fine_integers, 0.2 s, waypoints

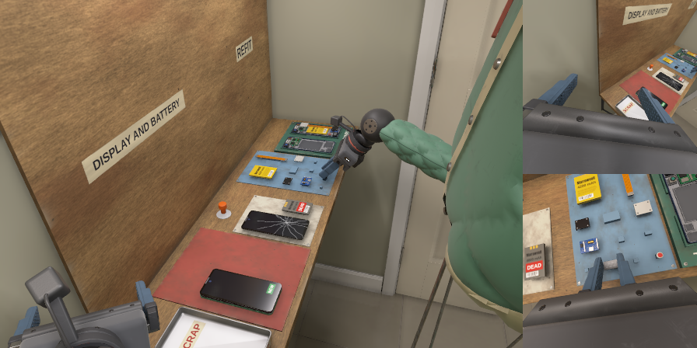R 468 -522 24, 64 5 -77, 8 -100 0, 25. L 534 235 283, 71 -59 -38, -67 -73 -13, 110. Base. Camera 192 428 665, 38 -75 -55, -91 -42 -6
46757,-52225,2365,-29246,-1236,-10584,2516,53389,23506,28253,21841,-9612,15398,11000,0,0,0

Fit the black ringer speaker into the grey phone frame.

47022,-53398,3534,-29243,-1240,-10599,2229,53396,23525,28244,21840,-9608,15398,11000,-4,7,-2
